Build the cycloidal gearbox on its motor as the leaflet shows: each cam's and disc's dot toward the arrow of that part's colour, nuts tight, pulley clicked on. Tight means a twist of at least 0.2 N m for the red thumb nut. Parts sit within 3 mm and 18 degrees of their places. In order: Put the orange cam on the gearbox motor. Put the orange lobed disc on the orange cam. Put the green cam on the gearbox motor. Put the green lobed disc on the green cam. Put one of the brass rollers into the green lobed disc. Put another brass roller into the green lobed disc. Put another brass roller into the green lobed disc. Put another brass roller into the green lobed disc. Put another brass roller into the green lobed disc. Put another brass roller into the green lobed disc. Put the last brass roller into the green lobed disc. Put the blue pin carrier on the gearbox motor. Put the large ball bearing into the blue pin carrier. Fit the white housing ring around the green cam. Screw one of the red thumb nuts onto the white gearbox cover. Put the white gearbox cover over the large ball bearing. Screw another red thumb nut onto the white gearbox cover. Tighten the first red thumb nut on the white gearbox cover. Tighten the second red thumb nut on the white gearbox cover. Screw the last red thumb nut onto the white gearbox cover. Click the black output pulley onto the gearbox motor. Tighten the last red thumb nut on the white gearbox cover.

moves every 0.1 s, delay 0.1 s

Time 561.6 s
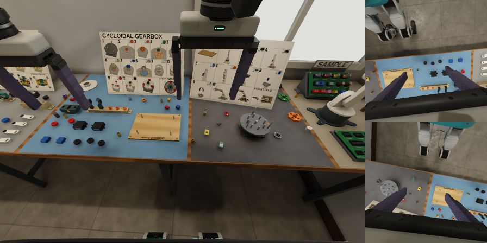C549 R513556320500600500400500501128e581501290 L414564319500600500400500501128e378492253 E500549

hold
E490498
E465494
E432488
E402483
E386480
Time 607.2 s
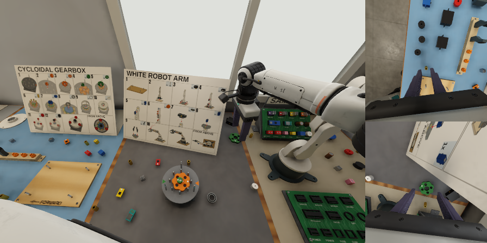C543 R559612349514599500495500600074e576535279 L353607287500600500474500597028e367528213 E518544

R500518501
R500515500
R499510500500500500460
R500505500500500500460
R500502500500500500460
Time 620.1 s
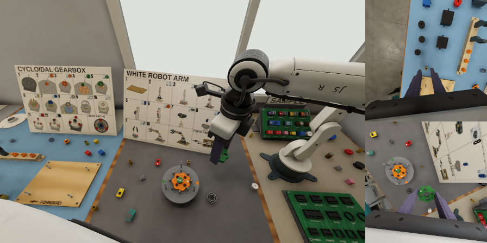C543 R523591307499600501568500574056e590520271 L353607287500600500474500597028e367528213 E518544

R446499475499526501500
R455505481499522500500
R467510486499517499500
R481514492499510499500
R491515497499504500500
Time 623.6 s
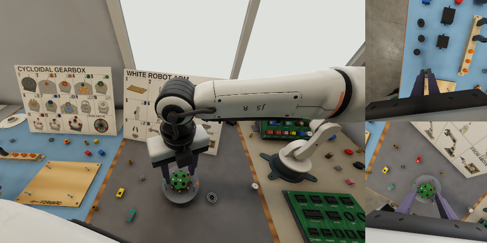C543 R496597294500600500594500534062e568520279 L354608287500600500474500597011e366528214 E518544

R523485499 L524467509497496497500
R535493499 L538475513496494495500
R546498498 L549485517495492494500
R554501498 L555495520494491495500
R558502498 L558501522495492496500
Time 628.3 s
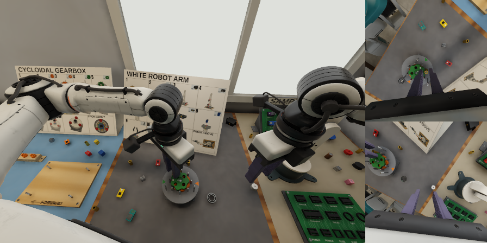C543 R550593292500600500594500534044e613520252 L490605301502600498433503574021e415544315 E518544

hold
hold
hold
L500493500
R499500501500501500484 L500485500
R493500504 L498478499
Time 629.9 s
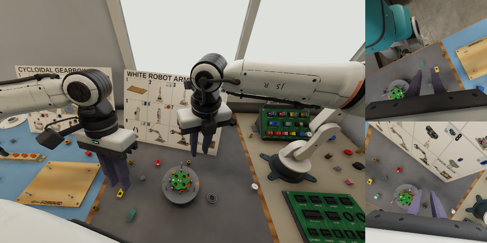C543 R509596313500600499596500527028e577522277 L452596285501595469404510528029e381540293 E518544

R486527509 L452508480489483509500
R494526505 L463514485491487507500
R498519502 L475519490494491505500
R500510500 L486519495497496503500
R500504500 L495516499499499502500
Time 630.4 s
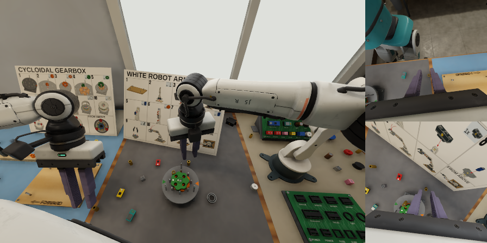C543 R504607317500600499597500526028e568529280 L432603276500589453400501501029e367536271 E518544

L499509500
L500503500
hold
hold
hold
R500505500
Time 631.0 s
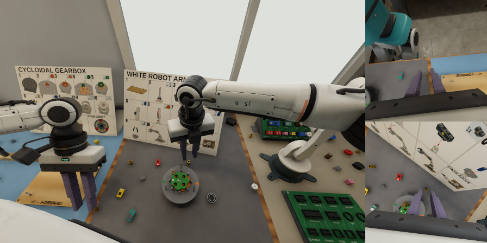C543 R504608317500600500597500526028e568529280 L431606276500588453400500501029e367537271 E518544

R500512500
R500518500
R500520501
R499517501
R499511500500500500472
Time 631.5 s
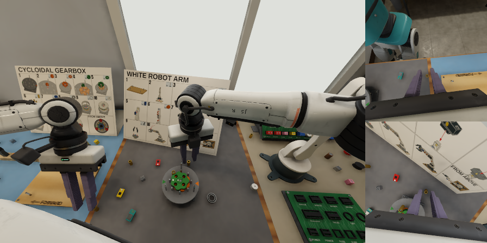C543 R504615317500600500597500526028e568533281 L431606276499588453400500501029e367537271 E518544

R500506500
hold
hold
hold
hold
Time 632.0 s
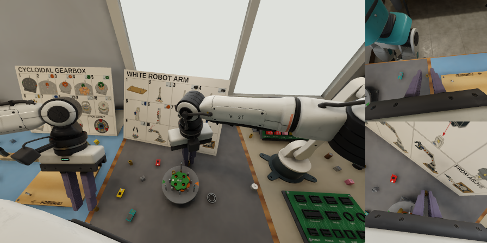C543 R503618317500600500597500526011e567535281 L431606276500588453400500501029e367537271 E518544

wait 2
R500492500
R500483500500501500500
R501472502499503500500
R503463504497506499500
R506461503496511498500
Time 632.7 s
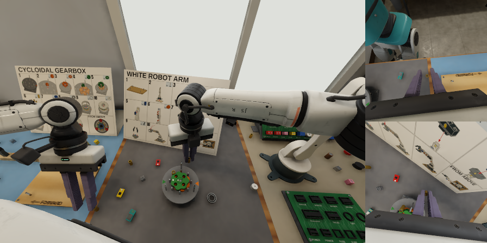C543 R504611317500600499597500524010e568531280 L431606276500588453400500501029e367537271 E518544

R507463498496515498500e499478497
R507466486498517498500
R506471473500516498500
R501482464502513499500
R496493460503508500500
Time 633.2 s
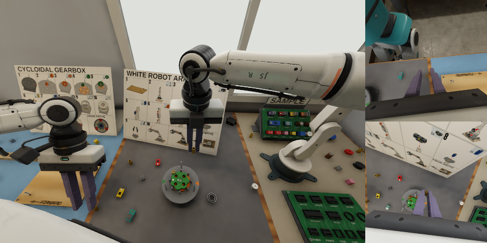C543 R507591312502600495600498497010e571518278 L431606276500588453400500501029e367537270 E518544

R493500462502502501500
R494503469501497502500
R496507481501496501500
R498511491500497501500
R499508496
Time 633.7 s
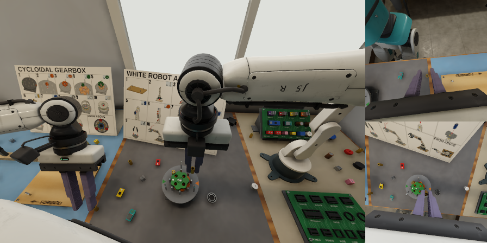C543 R505590295501600501600499493010e576514275 L431606276500588453400500501029e367537271 E518544

hold
R500500500
hold
hold
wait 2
R500507500500500498500 L500506500
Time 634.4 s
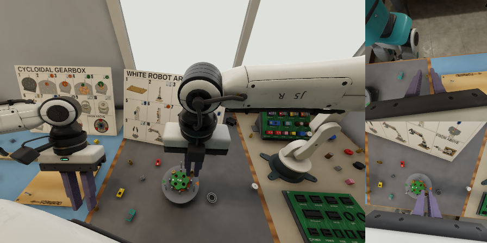C543 R504592294500600500600500494010e577516276 L431606276499588453400500501029e367537270 E518544

R500514500499500496500 L500512501
R500517501499500496500 L499517502
R500517501500500497500 L499520501
R500515500 L500517500
R500512500 L500511500
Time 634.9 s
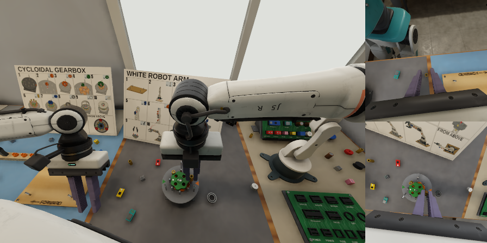C543 R504600294506600499600494494010e573518277 L431614276499588453400500501029e367538272 E518544

R500511500 L500505500
R500510500 L500502500
hold
R500501500
hold
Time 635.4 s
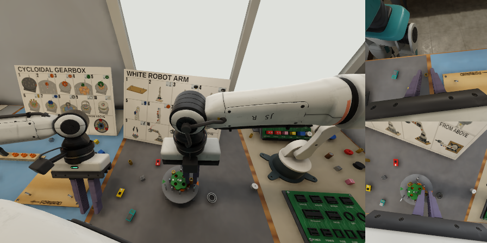C543 R504605294506600499600494494010e572521278 L431616276499588453400500501029e367538272 E518544

hold
R500500500500500504500
R500500500500500508510 L500500500500499500471
R500500500500500506507
R500500500500500502500 L500500500500500500500
hold
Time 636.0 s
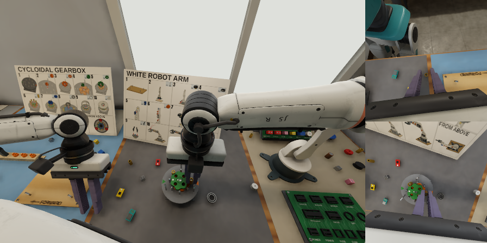C543 R504605294498600499600502494010e577522277 L431616276500588453400500500029e367538272 E518544

hold
R500500500
hold
hold
R500492500 L500492500
R500484500 L501483500
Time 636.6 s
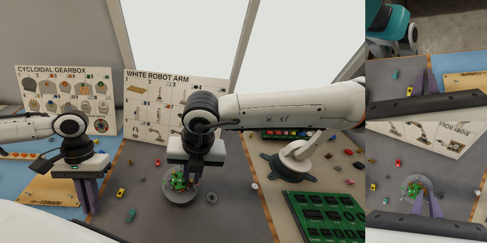C543 R504604294498600499600502494017e577522277 L431616276500588453400500500011e367538272 E518544

R503477502500502500500 L501472500
R508475505500505499511 L503462500500499500500
R518480512499511497500 L509457501500496500500
R529490519499518495500 L517459502501493501500
R541498528500525494500 L528470503501488501500
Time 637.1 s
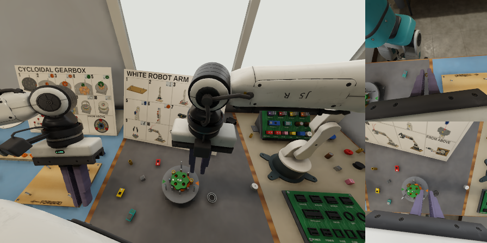C543 R510593298501600499598499482017e580517275 L434597277502589455400500496011e367536271 E518544

R550503534501530492500 L539481505502483500500
R554504538502533491500e505499498 L552489507502478500500e517501532
R554503540503533490500e503496497 L561494508502474500500e523500537
R555502541505532490500 L566495509501471499500e525500537
R554502541507531491500 L568495508500470498500
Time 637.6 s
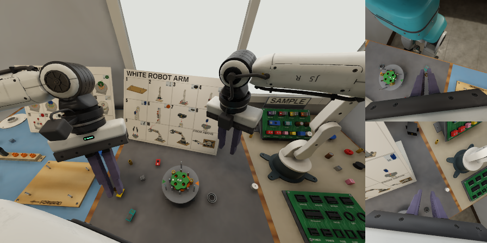C543 R538594318515599497570487430028e585515272 L460589280516591462409499458011e375537286 E518544

R554503541508530491500 L566494508500471497500
R553504542508529491500 L563495508499473496500
R551506543509528492500 L553500507498477496500
R548509542510525492500 L541505506498482496500
R540516536509520493500 L525509504498488497500
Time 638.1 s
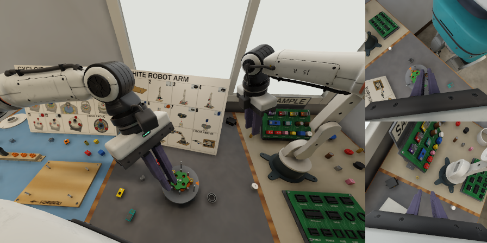C543 R567596340529596498519492402028e581518275 L492587284535590473439500421011e393537304 E518544

R529520528507515495500 L512512502499494498500
R516521517505508497500 L504509502
R506518509503503498500
R501511504 L500500500
hold
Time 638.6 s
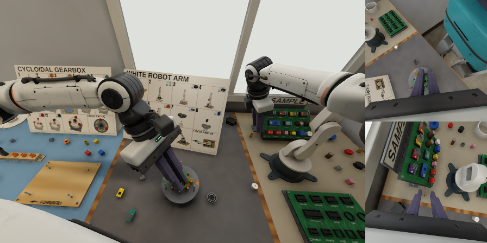C543 R579606351534594499499500400028e573529279 L497591285540588474446500416011e396540306 E518544

R499500500
hold
hold
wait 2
R500506501 L500507500
R500513502 L500514500
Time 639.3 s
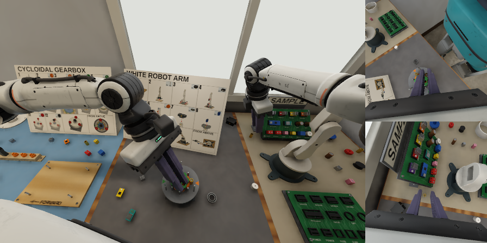C543 R578606351535594500499500400028e574529279 L497591285540588475446500416011e396540306 E518544

R499518502 L501517500
R500519501 L500517500
R500517500 L500514500
R500512500 L500511500
R500506500 L500511500
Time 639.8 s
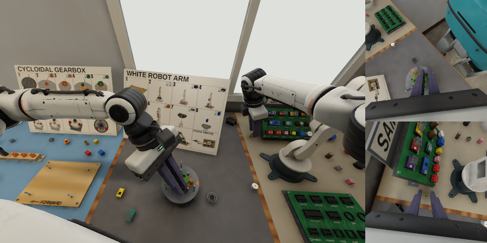C543 R578615351534594500499500400028e571535280 L497599285539588474446500416011e396543306 E518544

L500511500
L500506500
hold
L500500500
hold
R500500500500500500471 L500500500500499500510
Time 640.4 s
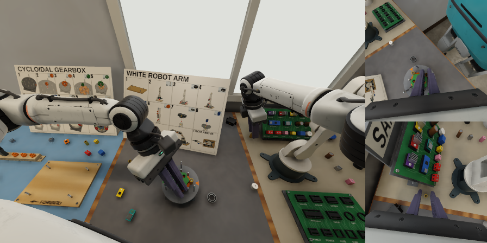C543 R578616351535594500500500400028e571536280 L497603285539588475446500416011e396545305 E518544

L500500500500500500507
hold
L500500500500500500500
hold
hold
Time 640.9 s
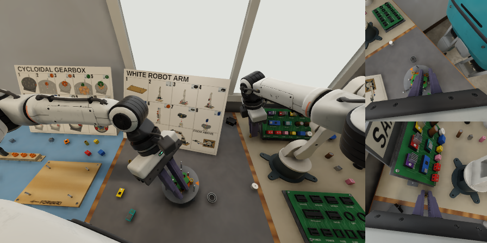C543 R578616351535594500500500400010e571536280 L497603285540588475446500416018e396545305 E518544

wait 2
R500492500 L500492500
R500482500 L499484501e500488501
R498469499500499501500 L496479502e497486499
R495460497499497501500 L491478504501500501511
R487457492498493502500 L478482510503500502500
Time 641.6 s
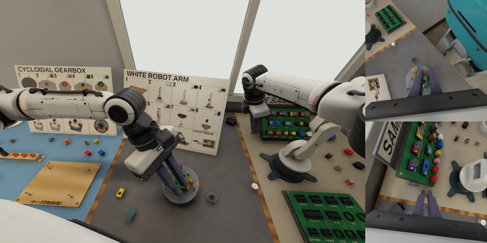C543 R578609351534594500500500400010e573531279 L497598285540588475446500416018e395542305 E518544

R478462486498488503500 L463488518504500503500
R466472479498481504500 L450493523505501504500
R455483473497475505500 L442496526507501505500
R447491468496471505500 L438499526508501505500
R443495466497469505500 L436501525507502505500
